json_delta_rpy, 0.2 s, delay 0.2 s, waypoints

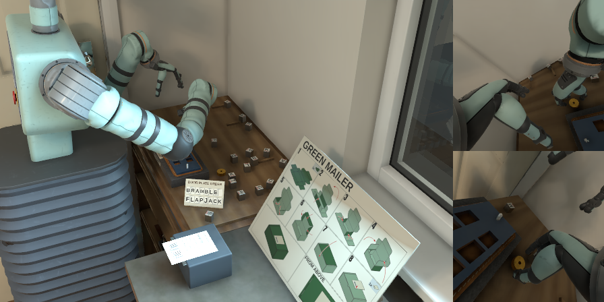R 431 114 44, 0 0 -100, -3 100 0, 23, tips 13 14 105, 13 64 105, 5 36 62. L 386 177 172, 2 -8 -100, -93 -38 2, 81, tips 12 10 103, 20 -89 104, 5 -89 105. Base. Camera -43 -1314 933, 33 77 -55, 92 -39 0

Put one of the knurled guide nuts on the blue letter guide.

{"right": {"position": {"x": 0.8, "y": 0.6, "z": -18.9}, "grip": 0.15, "thumb": {"thumb_x": -0.9, "thumb_y": 8.8, "thumb_z": 0.1}, "index": {"index_x": -1.0, "index_y": -8.3, "index_z": 0.0}, "middle": {"middle_x": 0.1, "middle_y": -0.4, "middle_z": 0.4}}, "left": {"position": {"x": 0.0, "y": -0.2, "z": 0.0}, "rotation": {"roll": 0.4, "pitch": 0.2, "yaw": -0.1}, "thumb": {"thumb_x": 0.1, "thumb_y": 0.1, "thumb_z": 0.3}, "index": {"index_x": 0.1, "index_y": -0.2, "index_z": 0.0}, "middle": {"middle_x": -0.1, "middle_y": -0.8, "middle_z": -0.1}}, "base": {"forward": 0.2, "left": 1.0, "turn_left": 0.0}}
